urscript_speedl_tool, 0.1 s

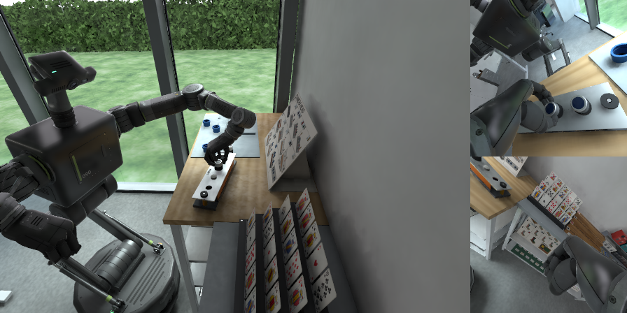R -400 488 350, 0 100 0, 100 0 0, 0, tips 21 44 80, 17 48 125, 6 43 74, -10 40 66, -22 39 59. L -84 566 821, 0 100 0, 100 0 9, 28, tips 16 -26 124, 24 -69 125, 6 -69 125, -10 -43 56, -22 -42 51. Base. Camera 654, -1 55 83, 100 3 0

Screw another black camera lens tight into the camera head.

speedl(in_tool([0.000, 0.000, 0.000, 0.00, 0.00, 0.00]), a=5) # right
rq_move(255) # right
set_thumb([0.000, 0.000, 0.000]) # right
set_index([0.000, 0.000, 0.000]) # right
set_middle([0.000, 0.000, 0.000]) # right
set_ring([0.000, 0.000, 0.000]) # right
set_little([0.000, 0.000, 0.000]) # right
speedl(in_tool([-0.001, 0.000, -0.007, -0.01, 0.01, -1.94]), a=5) # left
rq_move(176) # left
set_thumb([0.000, 0.012, 0.001]) # left
set_index([0.001, -0.010, 0.001]) # left
set_middle([-0.005, -0.018, 0.002]) # left
set_ring([0.000, 0.000, 0.000]) # left
set_little([0.000, 0.000, 0.000]) # left
set_base([0.000, 0.000, 0.00])
